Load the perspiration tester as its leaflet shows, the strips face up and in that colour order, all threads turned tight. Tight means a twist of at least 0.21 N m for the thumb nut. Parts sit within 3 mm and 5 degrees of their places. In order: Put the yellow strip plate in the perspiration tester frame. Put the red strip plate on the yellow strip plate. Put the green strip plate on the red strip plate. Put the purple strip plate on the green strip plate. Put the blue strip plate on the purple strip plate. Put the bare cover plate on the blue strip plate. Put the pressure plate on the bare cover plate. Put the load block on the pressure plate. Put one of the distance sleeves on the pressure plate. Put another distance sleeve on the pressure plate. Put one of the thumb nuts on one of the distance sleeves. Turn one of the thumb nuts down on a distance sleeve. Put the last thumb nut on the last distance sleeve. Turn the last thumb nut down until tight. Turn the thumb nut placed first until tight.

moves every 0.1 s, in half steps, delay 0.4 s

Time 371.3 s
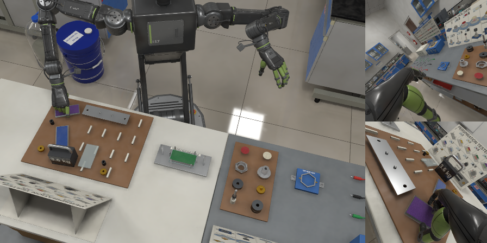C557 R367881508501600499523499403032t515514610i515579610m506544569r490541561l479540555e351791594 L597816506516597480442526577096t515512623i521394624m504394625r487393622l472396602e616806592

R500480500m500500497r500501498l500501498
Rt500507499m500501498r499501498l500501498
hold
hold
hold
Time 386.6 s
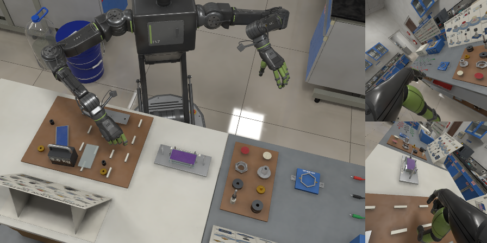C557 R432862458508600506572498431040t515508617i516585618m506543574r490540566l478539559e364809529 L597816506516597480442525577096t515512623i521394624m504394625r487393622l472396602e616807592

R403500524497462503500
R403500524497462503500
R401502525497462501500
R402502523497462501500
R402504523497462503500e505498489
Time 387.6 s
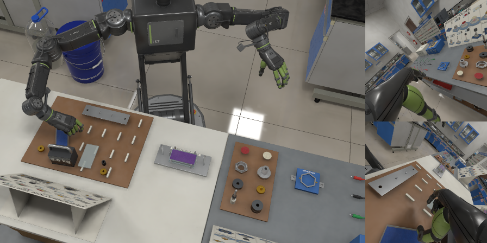C557 R379864470503600503600497493040t515508617i516585618m506543574r490540566l478539559e357809540 L597816506516597480442525577096t515512623i521394624m504394625r487393622l472396602e616806592

R499516502
R502504501499498502500
hold
hold
hold
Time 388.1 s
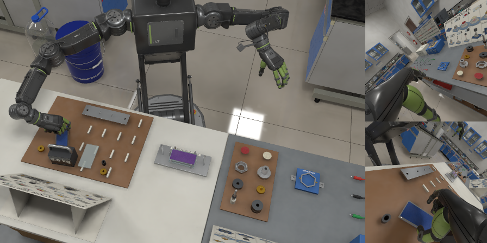C557 R365870473502600502599498516040t515508617i516585618m506543574r490540566l478539559e360811534 L597816506516597480442525577096t515512623i521394624m504394625r487393622l472396602e616806592

hold
R502498501
R504498502
hold
hold
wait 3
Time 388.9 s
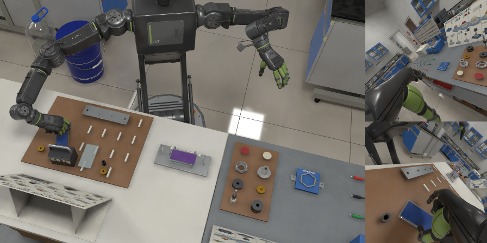C557 R366871472502600501599498516040t515508617i516585618m506543574r490540566l478539559e361811534 L597816506516597480442525577096t515512623i521394624m504394625r487393622l472396602e616806592

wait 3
R502506501
R501514503
R499526502
R499532502499500502500
R501532503
R501524503
R501516503
R500508500
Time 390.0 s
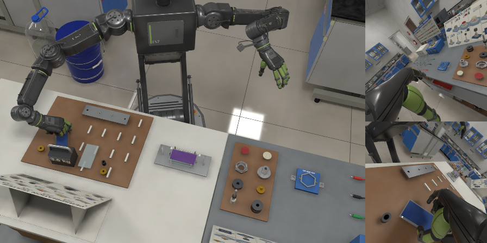C557 R366874472502600501599498516040t515508617i516585618m506543574r490540566l478539559e361813534 L597816506516597480442525577096t515512623i521394624m504394625r487393622l472396602e616806592

R499502502
hold
hold
Rt499499501
Rt500502497i500496493
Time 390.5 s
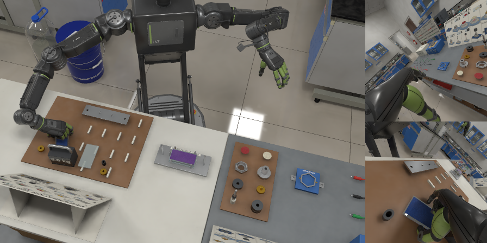C557 R366880472501600501599499516040t516509617i516585618m506543574r490540566l478539559e362815533 L597816506516597480442525577096t515512623i521394624m504394625r487393622l472396602e616806592

R499504502t500504492i500495492
R499506502t500505492i500496492
R502504501t501505493i501496495
R502502501t501505496i501495497
R501502503t500501500i500499499
R501502503t499503500i500496499m500500499r500500499l501500499
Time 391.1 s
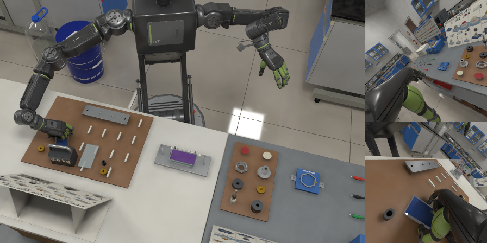C557 R366881473501600501599499516034t515512612i516580611m506543574r490540566l478539559e362815533 L597816506516597480442525577096t515512623i521394624m504394625r487393622l472396602e616806592

Rt499504500i501494499m500500497r500500497l501501498
R499500502i501494499l501500497
R499498502m500500497r500500497
Rm500500497r500500497l500500498
R501496503t500504499m500500497l500501498
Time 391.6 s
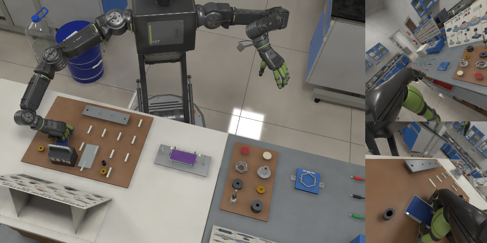C557 R366882473501600501599499516032t516514608i516580608m506543574r490540566l479539559e362816533 L597816506516597480442526577096t515512623i521394624m504394625r487393622l472396602e616806592

R501494503
R499490502m500501498r500501499l500501499
R500486500t500503498i500497499r500501498l500501499
R502482501t501505498i501495499m500501498l500501498
R501480503t501503499i500496501m500499507r500500506l500499505
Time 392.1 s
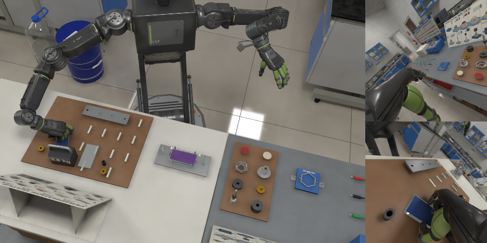C557 R366882473501600501599499516028t515516608i516576607m506543569r490540561l479540555e362816533 L597816506516597480442525577096t515512623i521394624m504394625r487393622l472396602e616806592

R499478502t501502500i500496501
Ri500496501
R501494503t501503500i501495500
Rt501504500i501495500
Rt500504500i500495500
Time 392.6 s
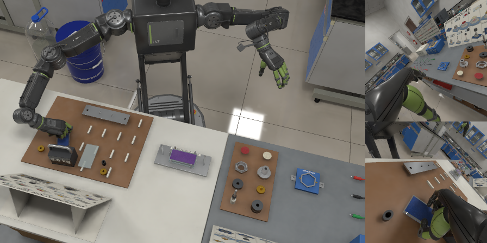C557 R366878473501600501599499516019t516523606i517570607m506543571r490540563l478540556e362814533 L597816506516597480442525577096t515512623i521394624m504394625r487393622l472396602e616806592

Rt500504500i500495500
Rt500503500i500495500
Ri500498500
Rt499488501i498518500
Rt497482509i497526511
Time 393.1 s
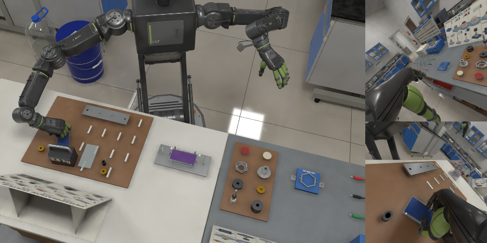C557 R366877473501600501599499516011t517527606i518563608m506543574r490541566l478539559e361814534 L597816506516597480442525577096t515512623i521394624m504394625r487393622l472396602e616806592

Rt497483510
Rt498490507
Rt499495503
hold
Rt501498501
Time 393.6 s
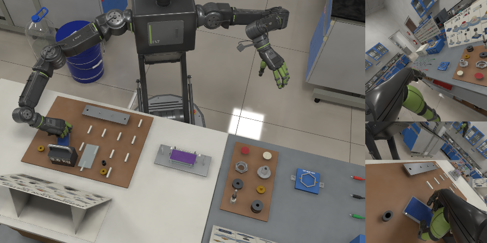C557 R366877473501600501599499516030t516516612i515580615m506543574r490541566l478539559e361814534 L597816506516597480442525577096t515512623i521394624m504394625r487393622l472396602e616806592

hold
R501496503
R501492503
R499488502
R499486502
R499478502
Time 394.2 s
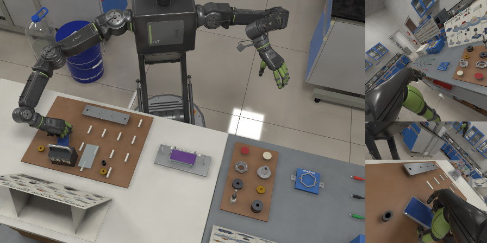C557 R366877473501600501599499516041t515508618i515586619m506543574r490541566l478539559e361814534 L597816506516597480442525577096t515512623i521394624m504394625r487393622l472396602e616806592

R501470503
R501464503
R501462503
R501478503
R501504503
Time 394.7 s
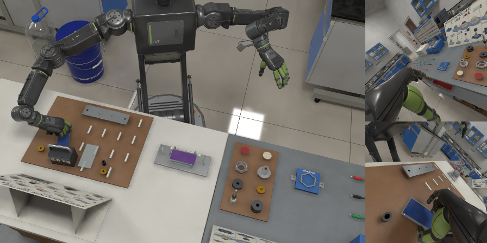C557 R366873473501600501599499516041t515508618i515586619m506543574r490541566l478539559e361813534 L597816506516597480442525577096t515512623i521394624m504394625r487393622l472396602e616806592

R501514503
R502508501
hold
hold
hold
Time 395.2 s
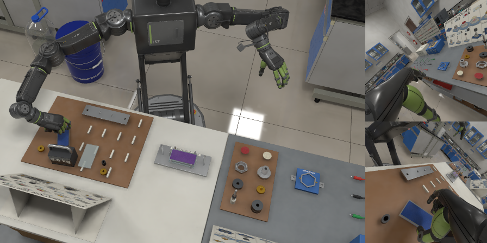C557 R366869473501600501599499516041t515508618i515586619m506543574r490541566l478539559e360811535 L597816506516597480442525577096t515512623i521394624m504394625r487393622l472396602e616806592

R501506503
R503516503
R505528502499502502500
R507536503
R505534502
R504526502498500499500
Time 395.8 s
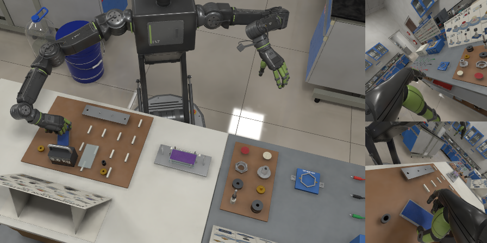C557 R366871473501600501599499516041t515508618i515586619m506543574r490541566l478539559e360812535 L597816506516597480442525577096t515512623i521394624m504394625r487393622l472396602e616806592

R502516501
R499508502
R499502502
hold
hold
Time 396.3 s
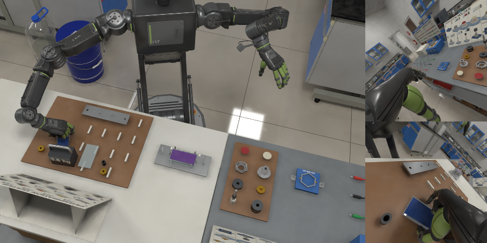C557 R367880473500600500599500515041t515508618i515586619m506543574r490541566l478539559e361815535 L597816506516597480442525577096t515512623i521394624m504394625r487393622l472396602e616806592

R499504502t500503497i500495493
R499508502t500505492
R501508503t500505492i500496492
R501504503t501505493i501496494
R502502501t500501501i500499500
R502502501t500503503i500497502m500500498r500500498l501500499
Rm500500497r500500497l501500497
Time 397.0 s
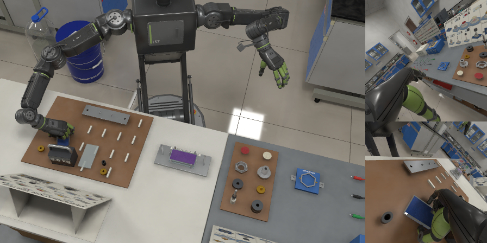C557 R367881473500600500599500515036t515511614i515581613m506543574r490541566l478539559e361816535 L597816506516597480442525577096t515512623i521394624m504394625r487393622l472396602e616806592

Rm500500497
R499504502t500504501m500500497r500500497
Rm500500497r500500497l500500498
R499502502m500500497l500500498
Rm500500497r500501497l500501498
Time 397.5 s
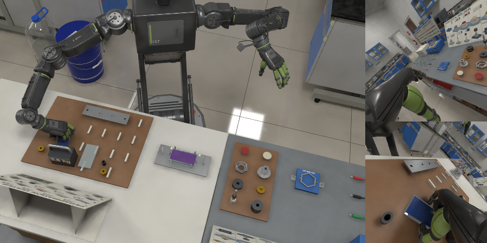C557 R367882473500600500599500515033t515513611i515579611m506543572r490541565l479539558e361816534 L597816506516597480442526577096t515512623i521394624m504394625r487393622l472396602e616806592

R500500500
R502498501
R501494503
R499490502t500503499i500496499m500501499l500500499
R499484502
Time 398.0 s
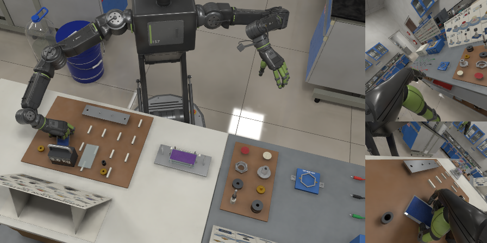C557 R367881473500600500599500515032t515514612i515579611m506543568r490541561l479540555e361816535 L597816506516597480442525577096t515512623i521394624m504394625r487393622l472396602e616806592

R501478503t500504499i501496499r500501499
R501472503t500505499i501495499m500500499r500501498l500501499
R501470503m500500498l500501498
R501480503r499501498
Rm500501498
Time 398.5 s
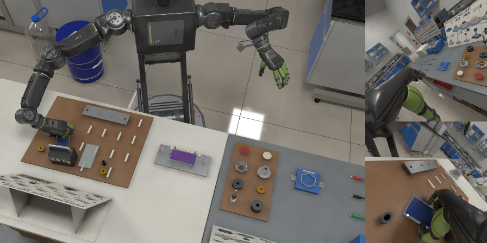C557 R367879473500600500599500515032t515514612i515579611m506544566r490541559l478540553e361815535 L597816506516597480442525577096t515512623i521394624m504394625r487393622l472396602e616806592

hold
Rr500500499
hold
hold
hold
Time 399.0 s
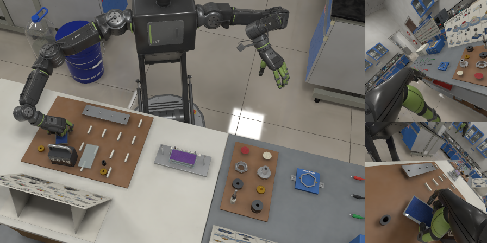C557 R367875473500600500599500515032t515514612i516579611m506545563r489543557l478541551e360814536 L597816506516597480442525577096t515512623i521394624m504394625r487393622l472396602e616806592

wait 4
R504480502500504500500t500506499i500494498
R512464499500510500500t501511498i501490497
R541458492500522500500t501512498i502489497e484476526
R573464485500532500500t501513497
R594470481500538500500
R602476478500538500500
R604482479501538498500
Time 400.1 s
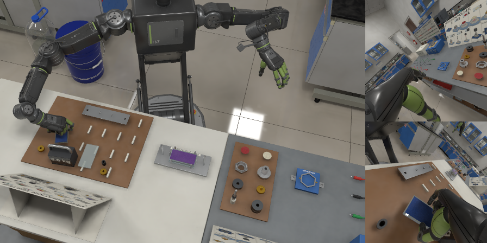C557 R369871472500600500600500509032t515514612i515579611m506545563r490543556l478541551e359812537 L597816506516597480442525577096t515512623i521394624m504394625r487393622l472396602e616806592

R604482479501540498500
R604482479498540499500
R603482476498538499500
R605482477498538499500
R602482478500538500500e518496464
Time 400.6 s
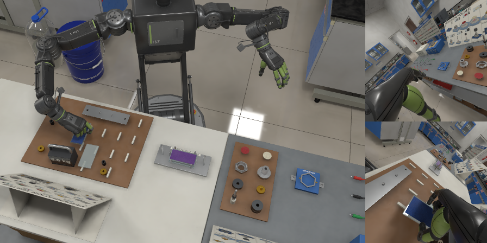C557 R395865467500600501597500475032t516514612i516579611m506545563r490543556l478541551e356809542 L597816506516597480442525577096t515512623i521394624m504394625r487393622l472396602e616806592

R602482478501538498500e524494456
R602480478499540497500
R604482479498540499500
R604482479500540500500
R602482478500538500500
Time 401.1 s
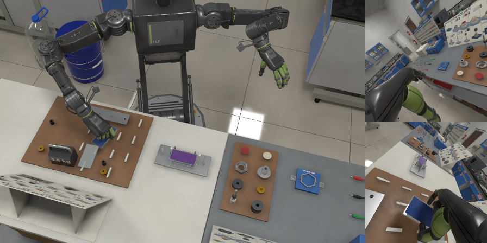C557 R422860461500600501582501443032t516514611i516579611m506545563r490543556l478541551e359809536 L597816506516597480442525577096t515512623i521394624m504394625r487393622l472396602e616806592

R602480478498538499500
R600480477498540499500
R600482477501540498500e591496431
R599484479501540498500e600492435
R600482477498538499500e608488441
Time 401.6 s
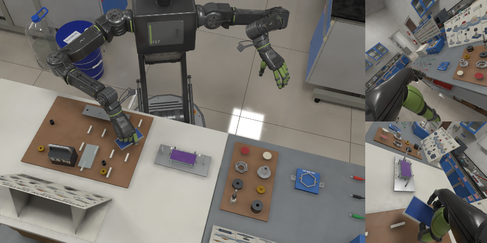C557 R450856455500600501558501418032t516514611i516579611m506545563r490543556l478541551e371810520 L597816506516597480442525577096t515512623i521394624m504394625r487393622l472396602e616806592

R602482478498538499500
R599482479500538500500
R597488480500538500500
R592498480500538500500
R577520485498538499500
